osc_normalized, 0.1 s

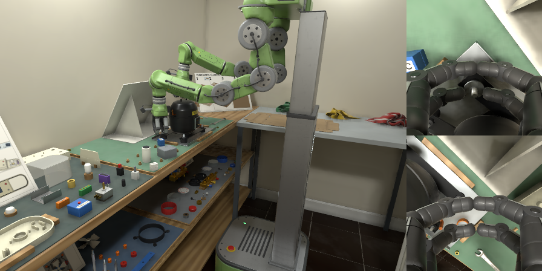R 524 8 996, 13 12 -98, 70 -71 1, 0, tips 18 -7 130, 18 6 130, -18 11 129, -18 -7 129. L 495 239 861, 1 -2 -100, 71 -71 2, 0, tips 18 9 130, 18 -4 130, -18 -19 130, -18 19 131. Base. Camera -214 1314 1248, 39 -87 -29, -91 -42 2

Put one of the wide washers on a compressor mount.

[0.000, 0.000, 0.000, 0.000, 0.000, 0.000, 1.00, 0.000, 0.000, 0.000, 0.000, 0.000, 0.000, 0.000, 0.000, 0.000, 0.000, 0.000, 0.000, 0.000, 0.000, 0.000, 0.000, 0.000, 0.000, 0.95, 0.000, 0.037, 0.012, 0.000, -0.055, 0.011, 0.000, -0.024, 0.005, 0.000, 0.019, 0.002, 0.000, 0.000, 0.000]
